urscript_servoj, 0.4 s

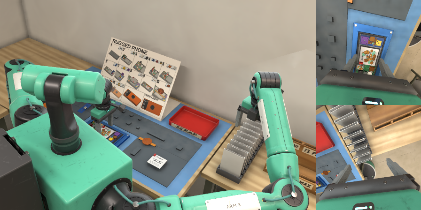R joints 89 37 -64 85 -93 115 -133, 648 -246 237, 0 0 -100, 0 -100 0, 110. L joints 80 73 -85 134 84 -88 -18, 404 310 44, 0 0 -100, -98 -18 0, 66. Torso joints 530. Base. Camera -245 -593 996, 59 54 -60, 70 -71 5
servoj([1.5594, 0.6472, -1.1189, 1.4777, -1.6266, 2.0121, -2.3260]) # right
rq_move(0) # right
servoj([1.4010, 1.2683, -1.4894, 2.3462, 1.4721, -1.5443, -0.3083]) # left
rq_move(101) # left
set_torso([0.530])
set_base([0.000, 0.000, 0.0000])

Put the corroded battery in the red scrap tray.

servoj([1.5595, 0.6475, -1.1187, 1.4787, -1.6263, 2.0123, -2.3252]) # right
servoj([1.3942, 1.2655, -1.4933, 2.3440, 1.4622, -1.5393, -0.3068]) # left
set_base([0.000, 0.000, 0.0003])
